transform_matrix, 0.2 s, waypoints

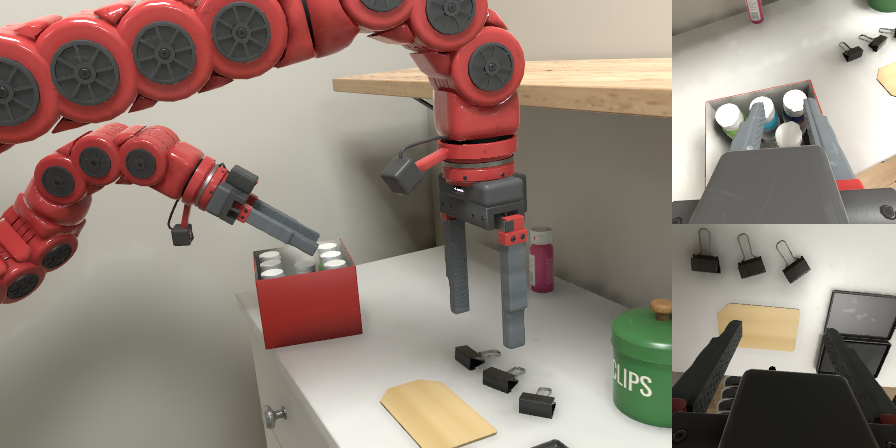R 680 -131 112, 0 0 -100, 0 -100 0, 80. L 605 171 127, 76 -29 -59, -36 -93 1, 37. Camera 369 -623 376, 32 91 -27, 93 -36 -11
right matrix: 1.000 0.000 -0.002 0.680 0.000 -1.000 -0.001 -0.131 -0.002 0.001 -1.000 0.112; gripper: 0.080
left matrix: 0.548 -0.359 0.755 0.605 -0.206 -0.933 -0.294 0.171 0.811 0.005 -0.586 0.127; gripper: 0.037

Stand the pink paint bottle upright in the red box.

right matrix: 1.000 0.000 -0.002 0.680 0.000 -1.000 0.000 -0.131 -0.002 0.000 -1.000 0.112
left matrix: 0.547 -0.335 0.767 0.659 -0.193 -0.942 -0.274 0.163 0.815 0.002 -0.580 0.152
